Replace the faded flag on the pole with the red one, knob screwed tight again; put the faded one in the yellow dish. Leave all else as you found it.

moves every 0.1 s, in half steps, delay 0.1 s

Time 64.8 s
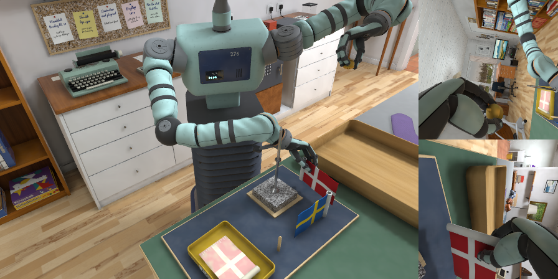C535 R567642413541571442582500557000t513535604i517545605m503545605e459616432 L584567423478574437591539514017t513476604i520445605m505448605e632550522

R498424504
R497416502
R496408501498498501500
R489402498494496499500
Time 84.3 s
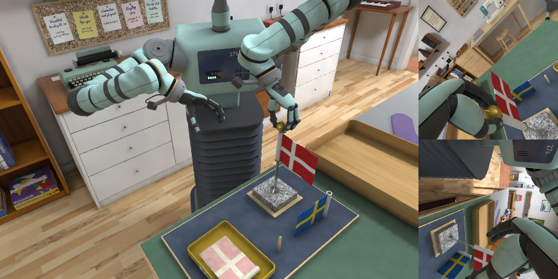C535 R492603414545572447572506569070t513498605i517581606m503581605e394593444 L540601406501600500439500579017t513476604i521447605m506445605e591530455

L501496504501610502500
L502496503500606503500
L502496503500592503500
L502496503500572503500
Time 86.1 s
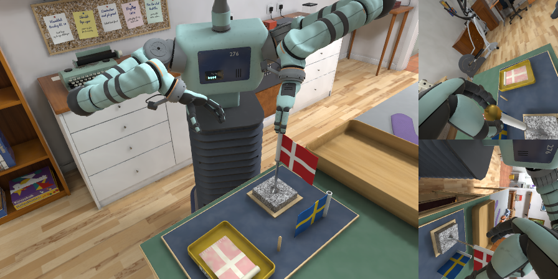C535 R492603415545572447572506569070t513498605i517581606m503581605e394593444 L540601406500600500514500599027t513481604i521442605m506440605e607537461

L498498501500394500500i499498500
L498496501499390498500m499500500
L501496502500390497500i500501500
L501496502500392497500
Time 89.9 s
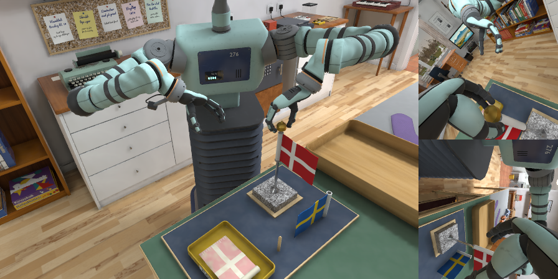C535 R492603415545572447572506569070t513498605i517581606m503581605e394593443 L540601407500600500596500528031t513483604i520439605m505439605e618565458

Li500505500m500505500
L501496502500502500500t500496500i500505500m500505500
L501496502500504500500t500497500i500505500m500505500
L500498503500506500500t500496500i500505500m501500500
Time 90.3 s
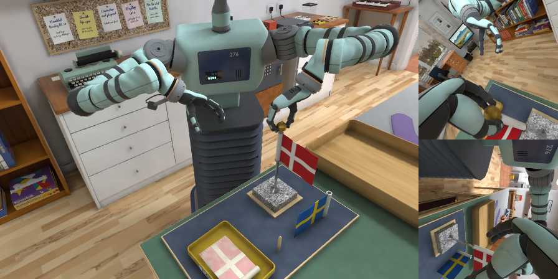C535 R492603415545572447572506569070t513498605i517581606m503581605e394593443 L540601407500600500596500527020t513478604i520445605m505444606e618565458

L500498503500518500500t500497499i500501499m500502499
L501498502500536500500t501490498i499503499m500504498
L501498502500566500500t501486496i499505498m500507497
L501498502499594498500t500489497
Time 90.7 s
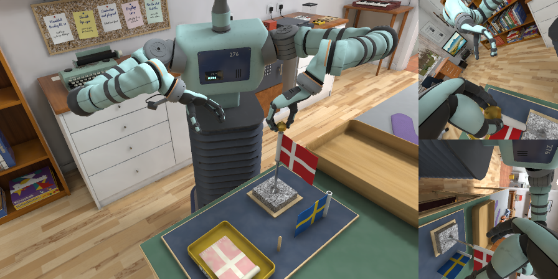C535 R492603415545572447572506569070t513498605i517581606m503581605e394593443 L540601407500600500600500506018t513476604i520446605m505444605e614566454

L498498501499606498500t500489496i499506498
L498498501500610500500t500488496i499507498m499508497
L498498501500610500500t500486496
L498498504499610498500
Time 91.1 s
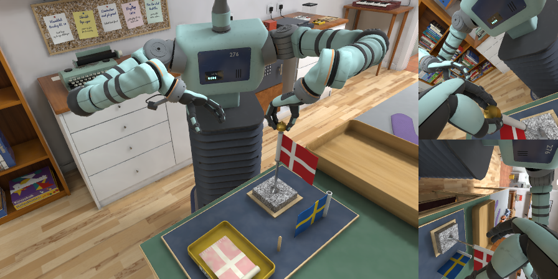C535 R492603414545572447572506569070t513498605i517581606m503581605e394593443 L540602406499600500574501433017t514476604i520447605m505445605e599562444

L498496504499610498500t500486496
L497496502499610498500
L497496502499610498500
L500496503499610498500
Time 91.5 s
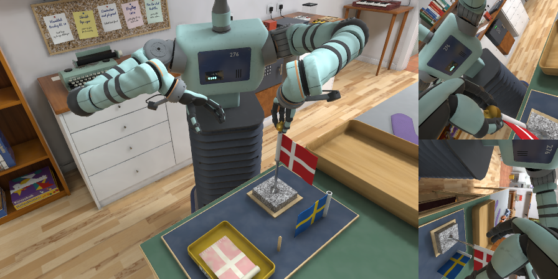C535 R492603414545572447572506569070t513498605i517581606m503581605e394593443 L540601406499600500501500400017t514476604i520447605m505446605e579550440

L501498504499610498500
L501498504499610498500
L502498503499612498500
L502498503497612500500
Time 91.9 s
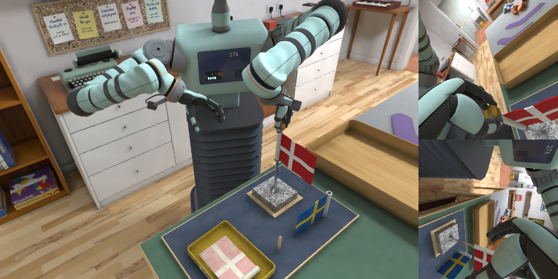C535 R492603415545572447572506569070t513498605i517581606m503581605e394593443 L540601406499600501427500431017t514476604i520447605m505445605e569539443

L502498503497610500500
L504496502497610500500
L502496503500612500500
L502496503500612500500e559484524
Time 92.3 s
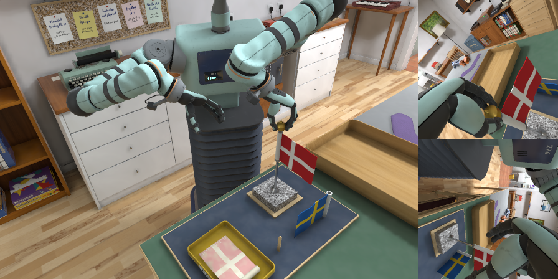C535 R492603414545572447572506569070t513498605i517581606m503581605e394593443 L540601406500600500400500507017t514476604i520447605m505445605e575531448

L503496505498610501500
L502496506498610501500t498486496
L501496504498612501500
L501496504500612503500
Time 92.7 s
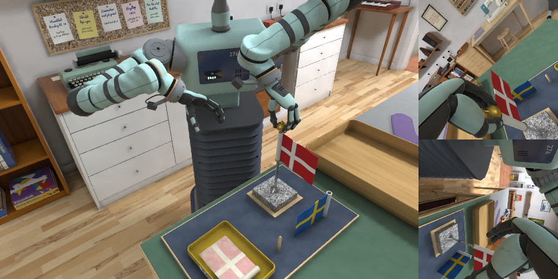C535 R492603414545572447572506569070t513498605i517581606m503581605e394593444 L540601406501600500438500578017t514476604i520447605m505445605e591531455

L501496504500610503500
L502496503500608503500
L502496503498594501500
L502496503498574501500
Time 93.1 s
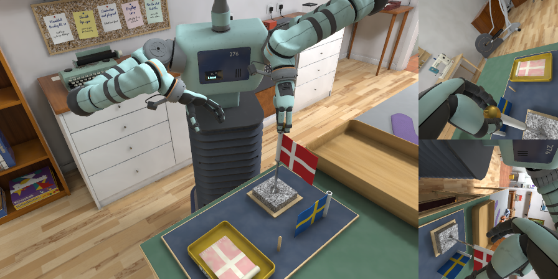C535 R492603415545572447572506569070t513498605i517581606m503581605e394593444 L540601406501600501513499599017t513476604i520447605m505445605e609538462

L501496502500542503500
L501496502500516503500
hold
hold
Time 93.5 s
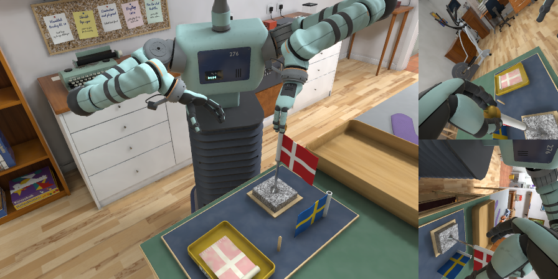C535 R492603414545572447572506569070t513498605i517581606m503581605e394593444 L540601406501600500539499592017t513476604i520447605m505445605e612540464

Lt500490497i499505499m500505498
L502496503498498501500t500496499i500502499m500502499
L502498503500496500500t500501500i500499500m500499500
L502498503500492500500t500501500i500499500m500499500
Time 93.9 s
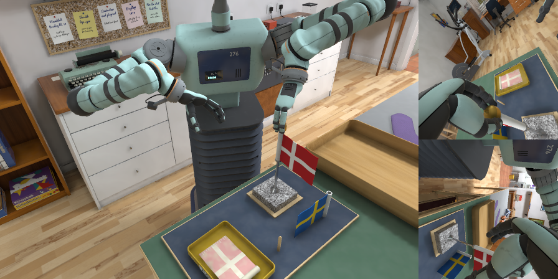C535 R492603415545572447572506569070t513498605i517581606m503581605e394593444 L540601407500600500538500593019t513477604i521446605m505444605e612540464

L501498502500476500500t500502500i500498500m500498500
L501498502500458500500t499502500i500498500m500498500
L500498503500430500500t499505500i500494500m500495500
L500496503500404500500i499494500m500497500
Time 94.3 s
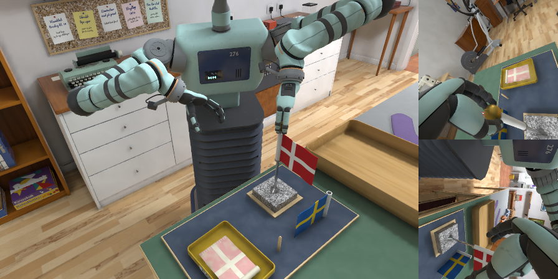C535 R492603415545572447572506569070t513498605i517581606m503581605e394593444 L540602406500600501506499600025t513479604i521442605m505441605e607537461

L498496501499394498500
L498496501499392498500i499499500
L500496503499390498500m501500500
L501498504499392498500
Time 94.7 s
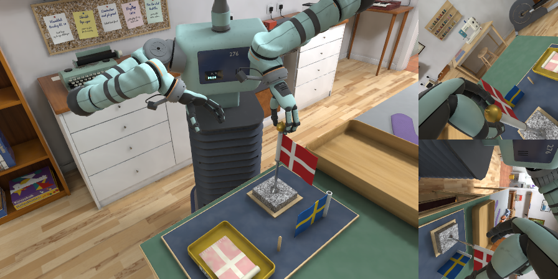C535 R492603414545572447572506569070t513498605i517581606m503581605e394593443 L540601406500600500431500573031t512482604i520439605m505439605e588531453

L501498504500392500500
L501498502502392499500
L501498502502392499500
L501498504500392500500
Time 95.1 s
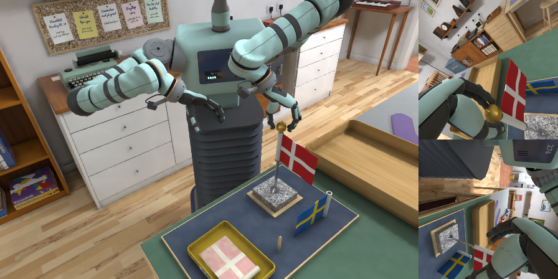C535 R492603414545572447572506569070t513498605i517581606m503581605e394593443 L540602406500600500400500498031t512482604i520439605m506439605e573533447

L502498503499394498500
L502498503500394500500
L502498503500394500500
L502498503500394500500
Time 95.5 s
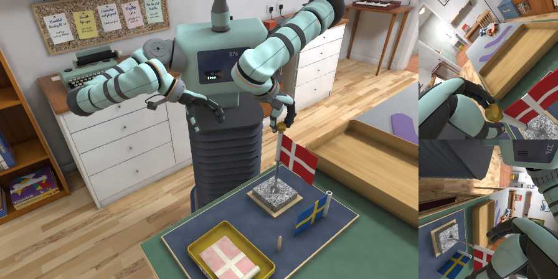C535 R492603414545572447572506569070t513498605i517581606m503581605e394593443 L540601407500600500433500426031t512482604i520439605m506439605e570540442

L502498503500394500500
L504498502500394500500e561562486
L504498502500392500500
L504500502500392500500
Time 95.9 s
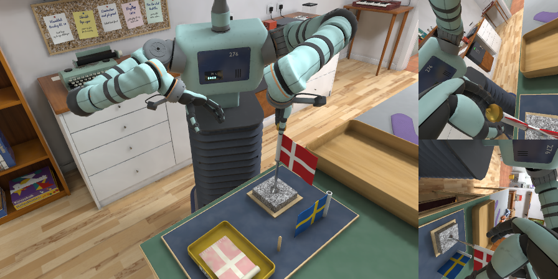C535 R492603414545572447572506569070t513498605i517581606m503581605e394593443 L540601406500600500508500400031t512482604i520439605m506439605e583553439

L503498505498392501500
L502498506498392501500
L501496504498392501500
L500496503498392501500
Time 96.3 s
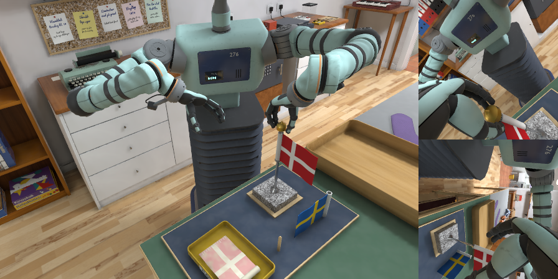C535 R492603415545572447572506569070t513498605i517581606m503581605e394593443 L540602406501600500578499437031t512482604i520439605m506439605e602564445

L500498503498392501500
L500498503498394501500
L500496503498408501500
L498496504497428502500
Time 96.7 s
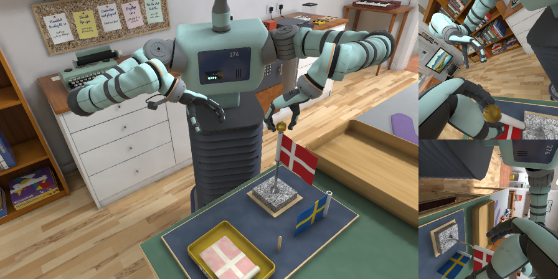C535 R492603415545572447572506569070t513498605i517581606m503581605e394593443 L540602406501600501600499510031t512482604i520439605m506439605e616567455

L497496502498460501500
hold
hold
L500498503498500501500
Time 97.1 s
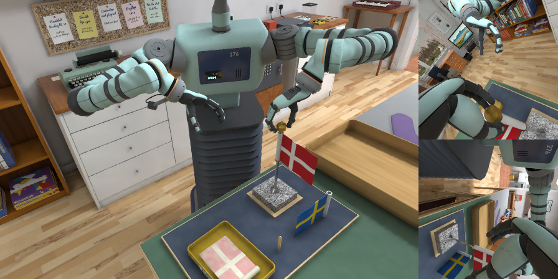C535 R492603414545572447572506569070t513498605i517581606m503581605e394593443 L540601406500600500596500527031t512482604i520439605m506439605e618567457

hold
L501496504500500500500
hold
Lt500498500i500503500m500503500
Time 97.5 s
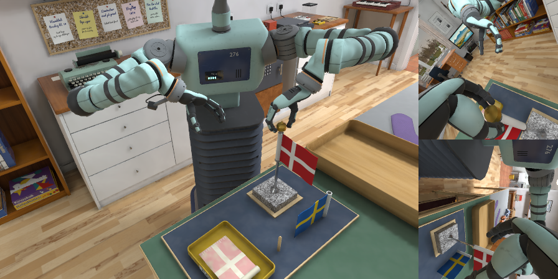C535 R492603415545572447572506569070t513498605i517581606m503581605e394593443 L540601407500600500596500528031t512482604i520439605m506439605e618567458

Lt500495500i500505500m500505500
Li500505500m500505500
Lt500496500i500505500m500505500
L500498503t500496500i500505500m500505500
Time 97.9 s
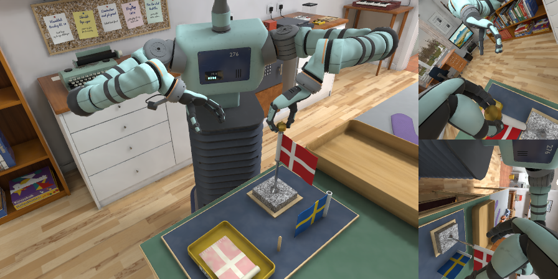C535 R492603414545572447572506569070t513498605i517581606m503581605e394593443 L540601407500600500596500528022t512479604i520444605m506444606e618567458

L500498503500502500500t500501500i500505500m500501500
L501498502500508500500t500497499i500502499m500502499
L501498502500520500500t501491498i500503499m499505498
L501498502500534500500t502485496i499505498m499507497
